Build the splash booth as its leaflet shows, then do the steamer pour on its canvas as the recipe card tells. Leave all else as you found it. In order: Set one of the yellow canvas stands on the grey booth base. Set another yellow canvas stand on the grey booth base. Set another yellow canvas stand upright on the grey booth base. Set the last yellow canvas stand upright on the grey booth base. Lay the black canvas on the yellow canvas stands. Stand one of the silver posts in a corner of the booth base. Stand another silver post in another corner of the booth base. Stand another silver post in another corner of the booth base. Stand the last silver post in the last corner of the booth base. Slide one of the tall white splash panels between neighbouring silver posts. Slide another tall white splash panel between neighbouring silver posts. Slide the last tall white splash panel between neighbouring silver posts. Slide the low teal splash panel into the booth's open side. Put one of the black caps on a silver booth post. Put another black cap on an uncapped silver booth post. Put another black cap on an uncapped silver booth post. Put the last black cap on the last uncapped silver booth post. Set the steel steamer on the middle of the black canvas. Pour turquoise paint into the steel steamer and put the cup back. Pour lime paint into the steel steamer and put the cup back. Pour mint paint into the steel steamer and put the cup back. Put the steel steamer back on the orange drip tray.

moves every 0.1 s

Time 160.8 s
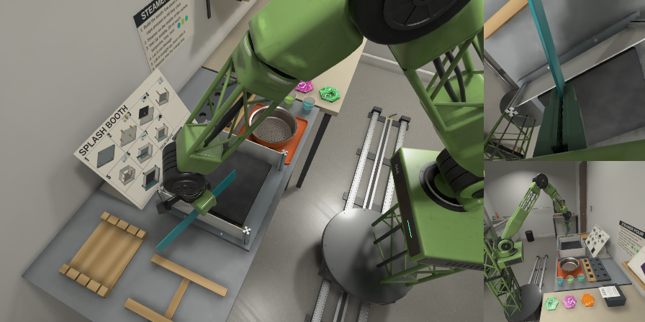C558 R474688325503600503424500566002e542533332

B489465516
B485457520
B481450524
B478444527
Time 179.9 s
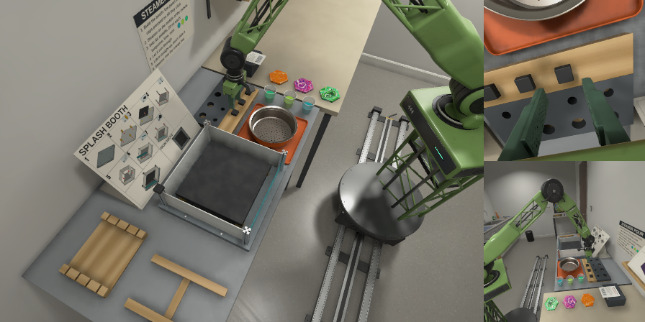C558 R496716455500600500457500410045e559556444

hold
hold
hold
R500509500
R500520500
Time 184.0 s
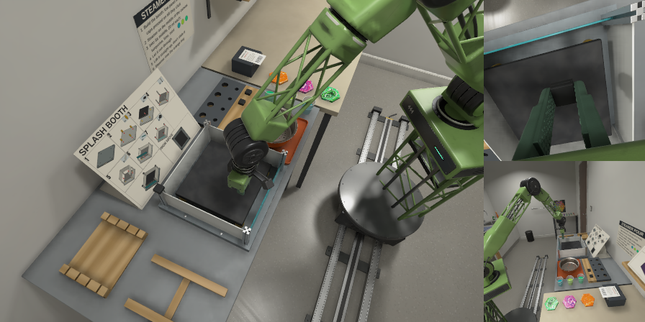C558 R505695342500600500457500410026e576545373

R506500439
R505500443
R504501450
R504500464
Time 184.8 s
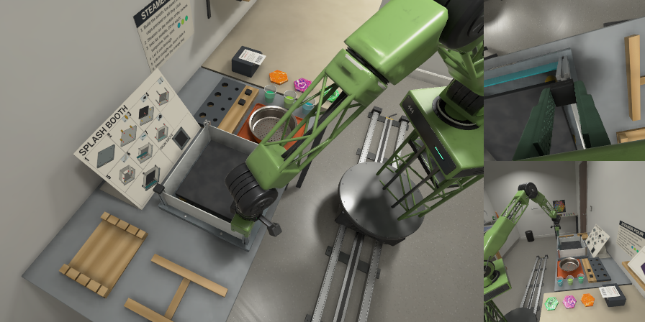C558 R507695315500600500457500410026e579551355

hold
hold
R500509500
R500517500
R500519500
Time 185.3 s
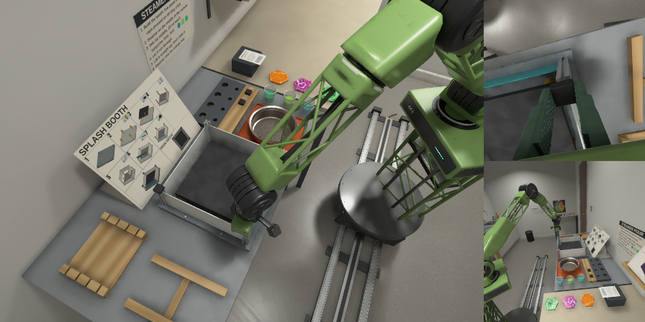C558 R507699315500600500457500410026e578553354

R500514500
R500511500
R500511500
R500511500
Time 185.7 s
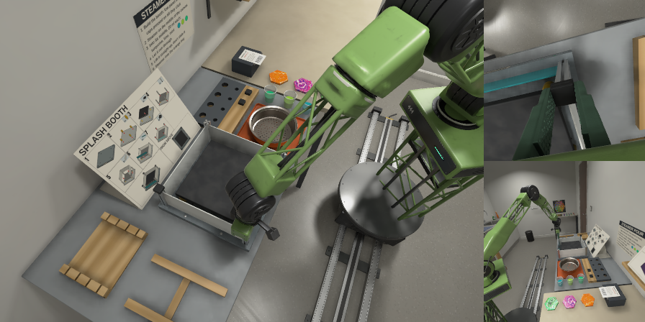C558 R507704315500600500457500410026e576556353

R500511500
hold
hold
R500506500
R500501500
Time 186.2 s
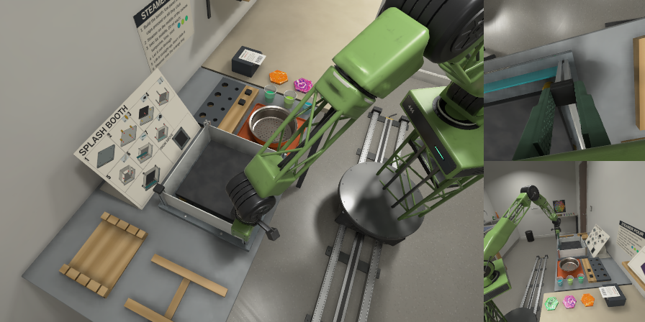C558 R507704315500600500457500410026e575556353

hold
R500500500
hold
hold
R500500500500500500516
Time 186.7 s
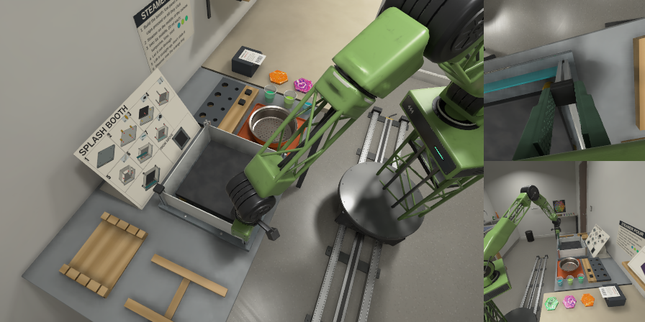C558 R507704315500600500457500410026e576556353

hold
hold
hold
hold
hold
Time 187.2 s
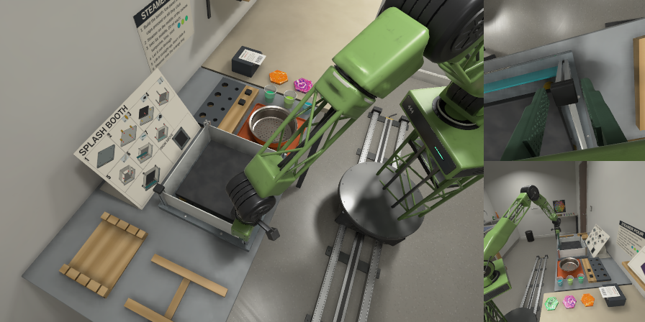C558 R507704315500600500457500410042e576556353

R499491500
R500482502
R502477513500500500503
R504479527
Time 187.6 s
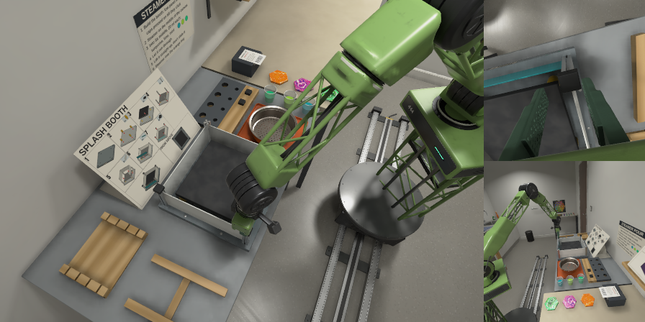C558 R507697318500600500458500409045e578551356

R505486544500499500500
R507495556500498500500
R507500563
R507500564500498499500
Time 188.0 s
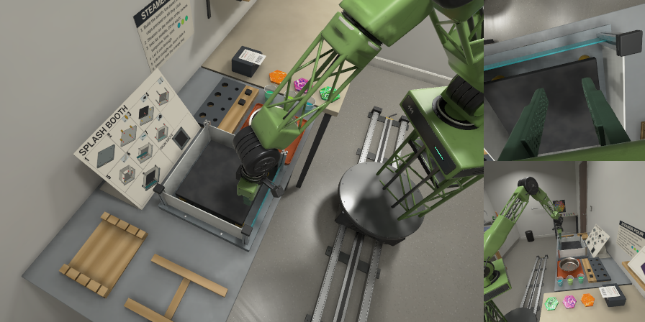C558 R510694342500600499459499409045e579543369

R507499563
R505500563501498500500
R502500563
R501500563501499500500
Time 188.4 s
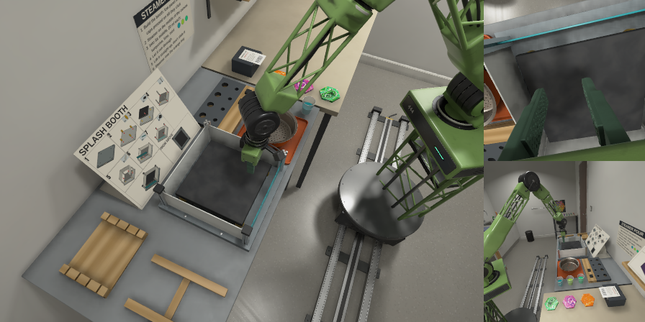C558 R513694369500600500462499408045e578538386

R499500564500499500500
R496500563500498500500
R493501563
R491505562501499499500
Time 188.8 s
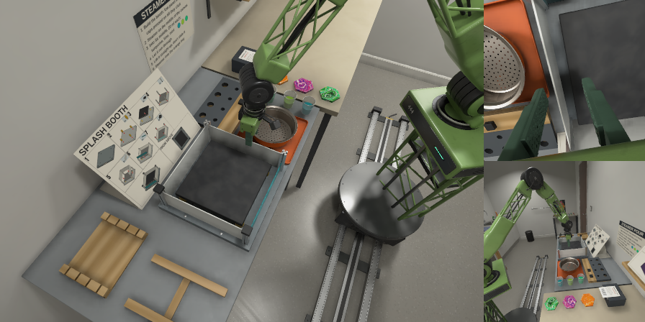C558 R511695396500600499464499407045e576536403

R487511560501498500500
R483518557
R479525553
R476530548500499500500
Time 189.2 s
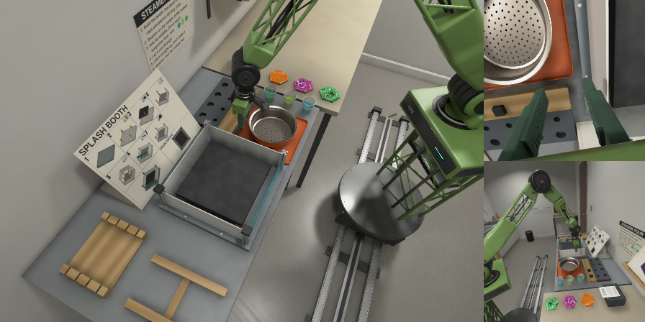C558 R505701418500600500465500406045e569542419

R476531540
R478530533
R484523523
R489516514
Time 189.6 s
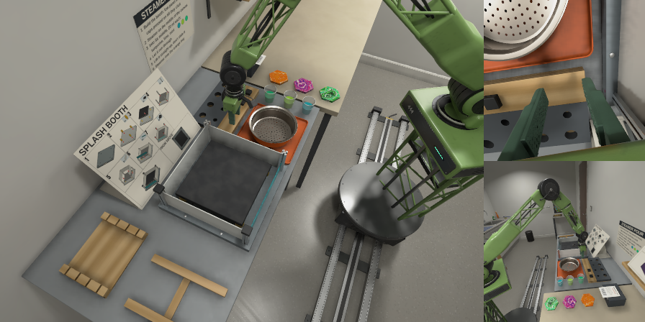C558 R496714433500600499466499406045e559554429

R494507507
hold
hold
hold
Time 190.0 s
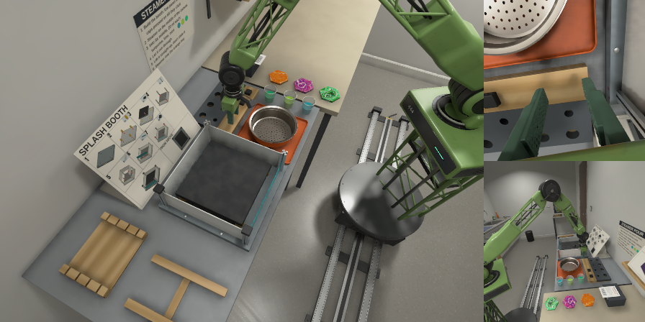C558 R494716434500600500466500406045e558556430

hold
B499500499
B495493491
B487480478
B480470467
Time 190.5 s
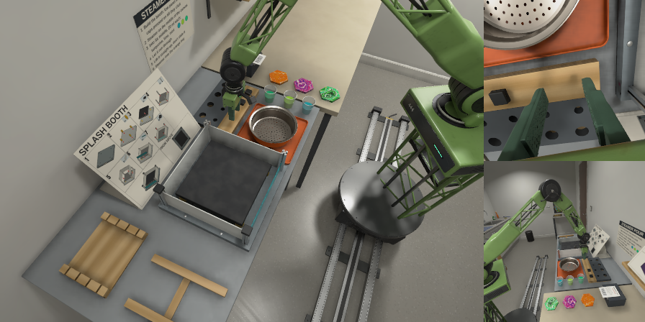C558 R496716444500600500464500407045e560556438

B480469466
R500500499 B486477475
hold
hold
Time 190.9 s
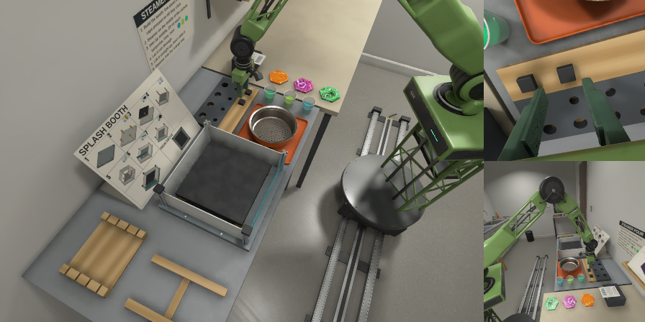C558 R504716471500600499457499410045e566556461

hold
hold
hold
hold
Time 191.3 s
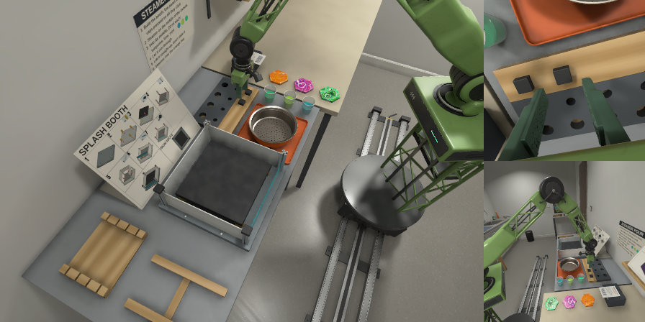C558 R503716470500600500457500410045e566556459

R500510501
R500520502
R500527502
R501527501
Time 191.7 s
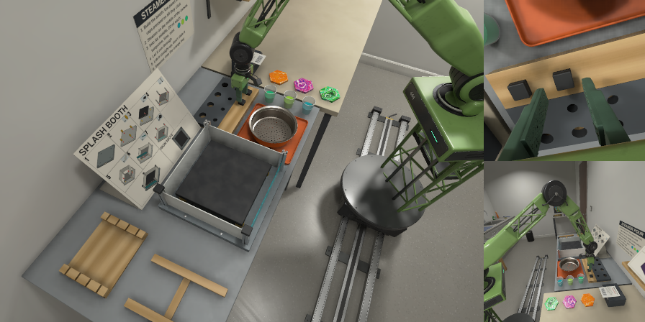C558 R503721470500600500457500410045e563561460

R500524501
R500519501
R500510500
hold
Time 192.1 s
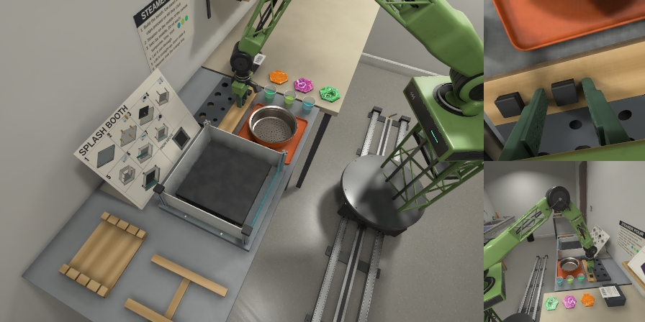C558 R503731470500600500457500410045e559567461

hold
R500500500500500500460
R500500500500500500460
R500500500500500500460
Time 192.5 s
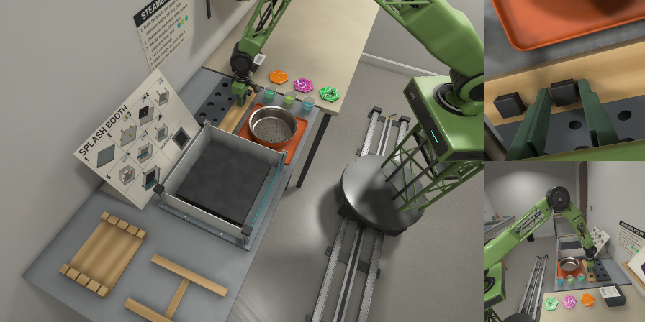C558 R503731470500600500457500410029e559567461

hold
hold
hold
hold
hold
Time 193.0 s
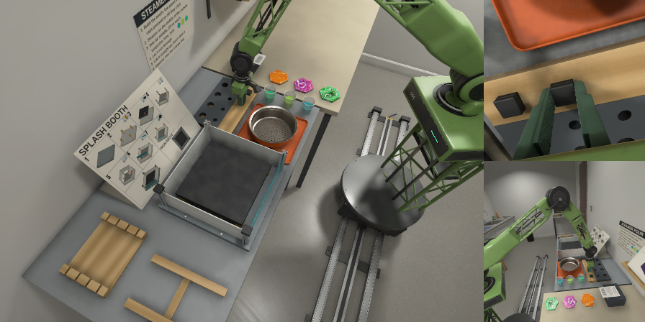C558 R503731470500600500457500410026e559567461

R500492499
R498482497
R494470490
R490463483
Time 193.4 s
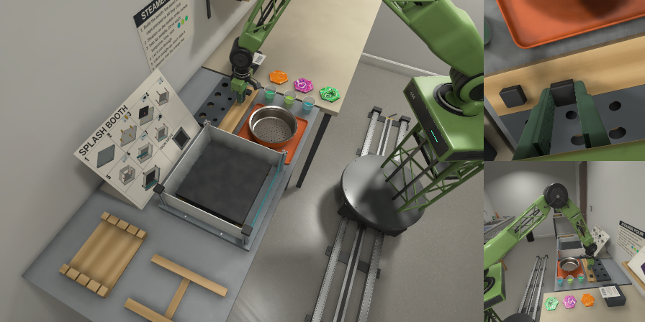C558 R502724469500600500457499410026e562562459

R486456477
R484452474
R480456467
R476464460
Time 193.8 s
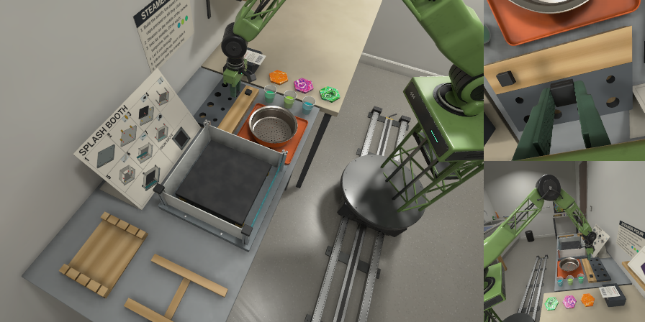C558 R496707459500600500457500410026e568552450

R472474454
R470482452
R469489451
R469494450
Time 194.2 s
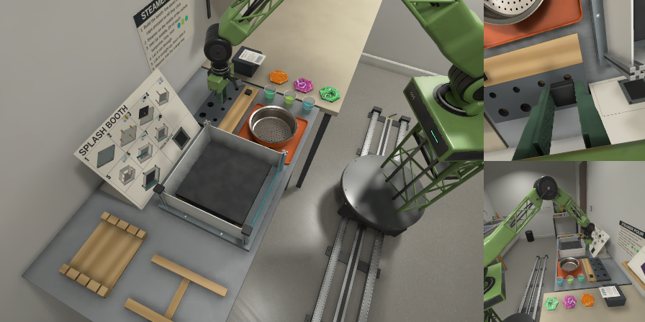C558 R482696437500600500457500410026e566553437

R472498454
R476500460
R482500471
R489500481
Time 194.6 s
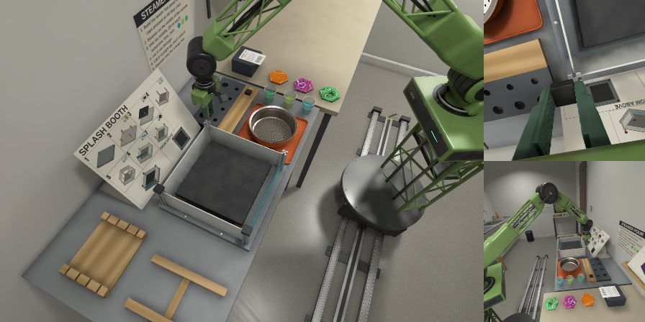C558 R472695420500600500457500410026e562559427

R494501492
hold
hold
hold
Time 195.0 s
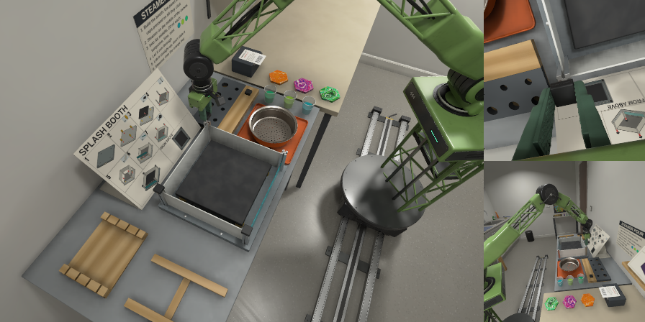C558 R470695418500600500457500410026e561561425

R500508500
R500517500
R499519500
R499515500
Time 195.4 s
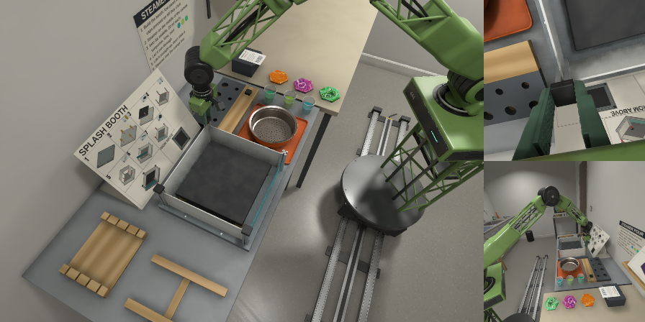C558 R470701418500600500457500410026e559564425

R500512500
R500511500
R500510500
R500511500
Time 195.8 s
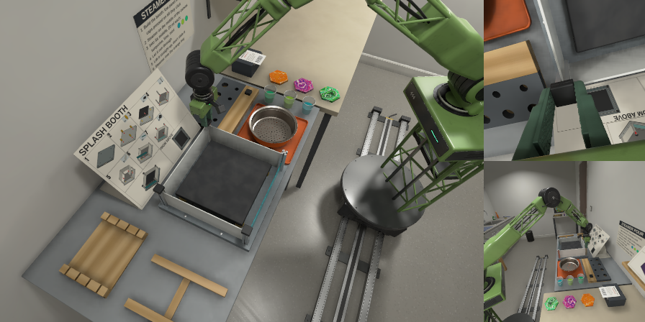C558 R470704418500600500457500410026e558566425

R500511500
hold
R500506500
R500502500
R500501500
R500500500
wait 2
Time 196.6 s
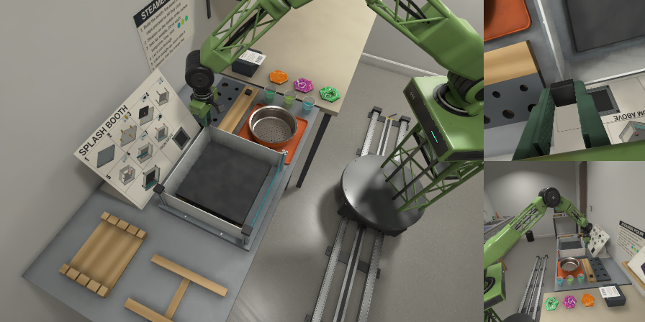C558 R470704418500600500457500410026e558566425

R500500500500500500516
hold
hold
hold
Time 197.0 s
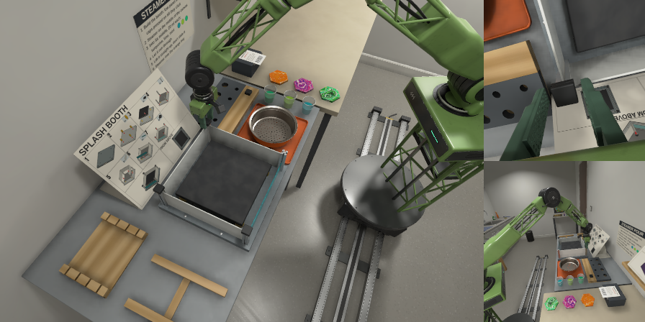C558 R470704418500600500457500410042e558566425

hold
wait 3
R500492500
R501483502
R506477510
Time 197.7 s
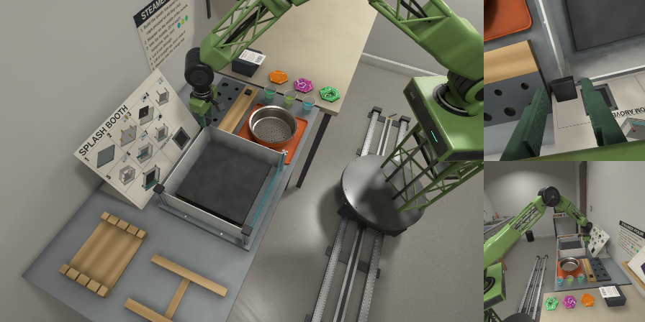C558 R470702418500600500457500410042e559563425

R512478521
R521486536
R528494547
R530500552
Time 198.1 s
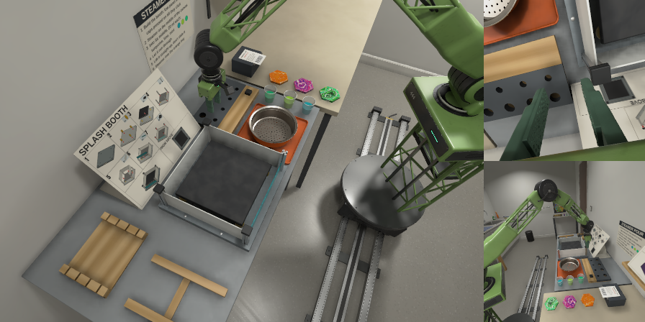C558 R477694429500600500457500410042e565554434

R531501552
R531504552
R531508552
R530514551
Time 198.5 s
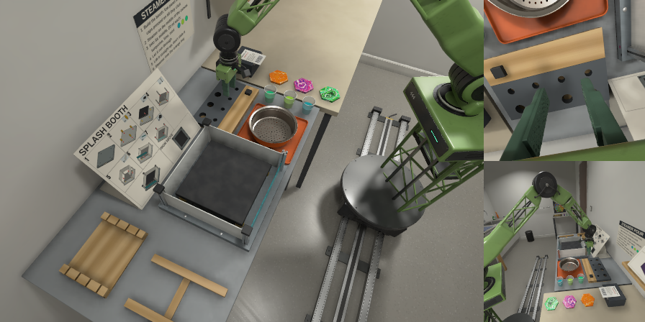C558 R492696455500600499457499410042e571548448

R529518550
R528524548
R526528545
R523528539
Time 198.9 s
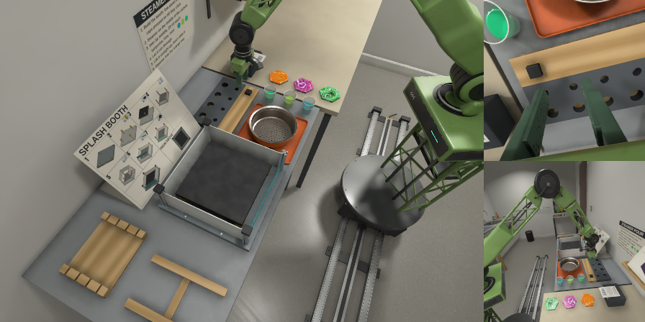C558 R504706475500600499457499410042e572549462

R519527532
R514522523
R508515515
R504506507
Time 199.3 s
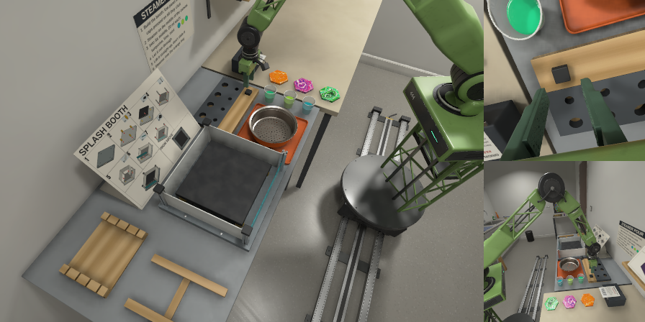C558 R511715485500600500457499410042e570554471

hold
hold
hold
R500510500
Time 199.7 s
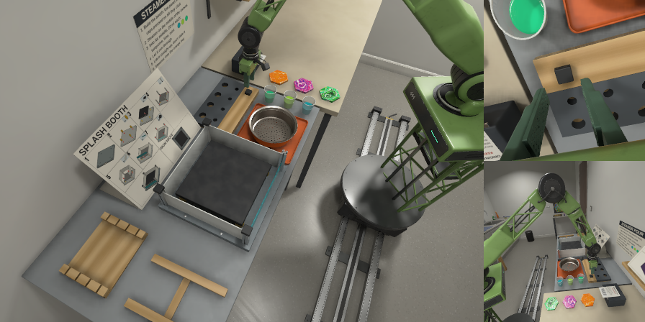C558 R511716486500600500457500410042e570554471

R500520500
R500528500
R500527500
R500524500
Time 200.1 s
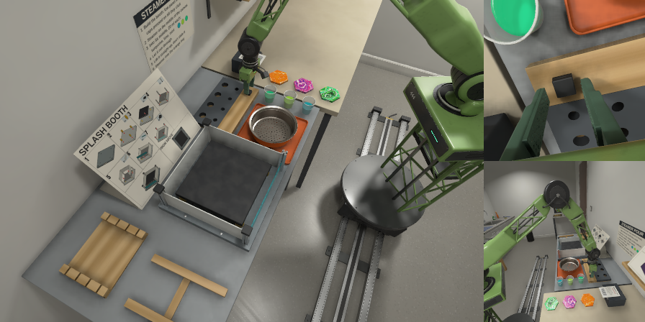C558 R511727486500600500457500410042e565561472

R500519500
R500510500
hold
hold
R500499500500500500460
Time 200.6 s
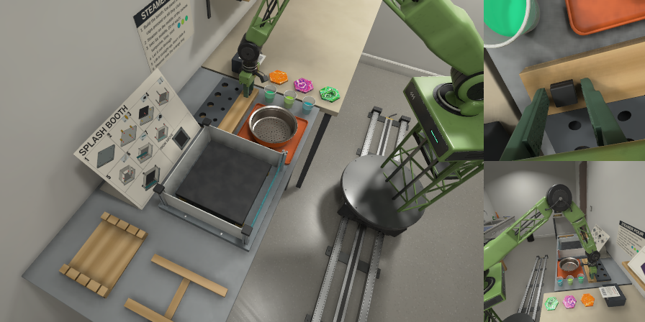C558 R511731486500600500457500410042e563565473

R500500500500500500460
R500500500500500500460
R500500500500500500466
hold
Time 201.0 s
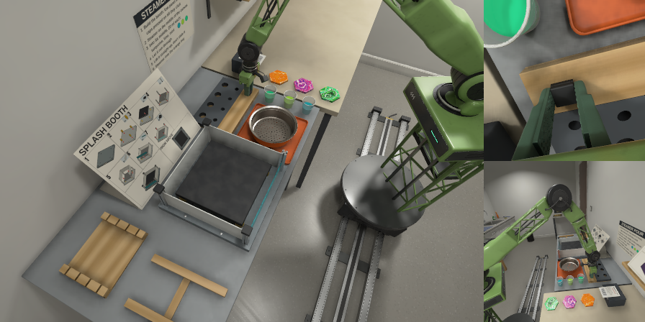C558 R511731486500600500457500410026e563565473

hold
hold
hold
R501492498
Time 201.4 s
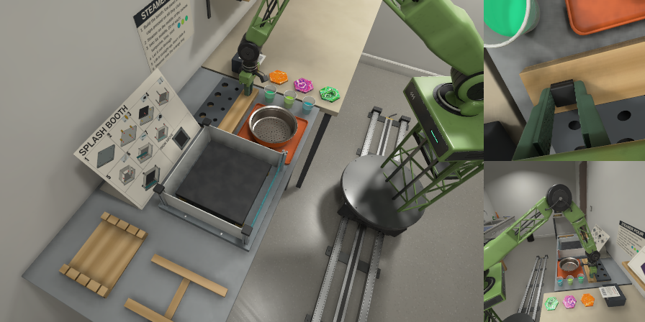C558 R511731486500600500457500410026e563565473

R502483495
R505473484
R508469473
R511462465
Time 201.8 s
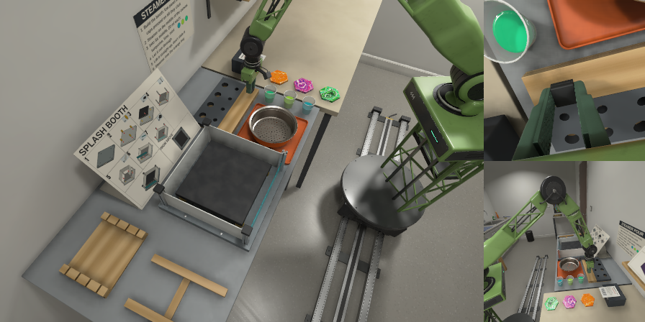C558 R513721480500600500457500410026e567556467

R512458460
R513459457
R514462454
R515469451
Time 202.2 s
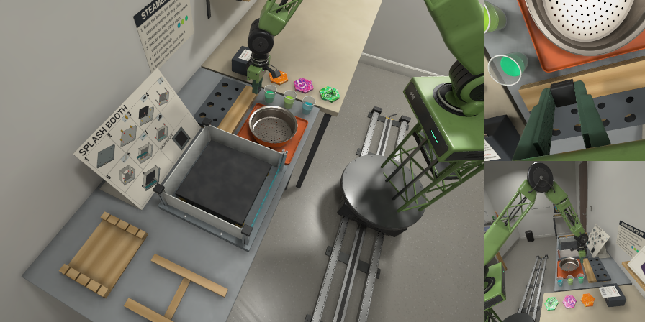C558 R518704461499600500457500410026e577541453

R516475448
R517483445
R517489443
R518495442
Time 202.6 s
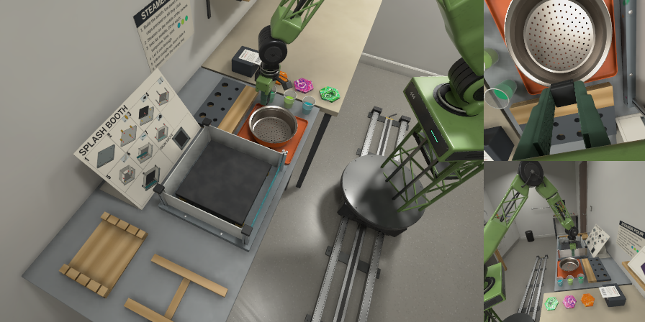C558 R526695435500600500457500410026e584533437

R517499442
R518500442
R518500441
R518500441
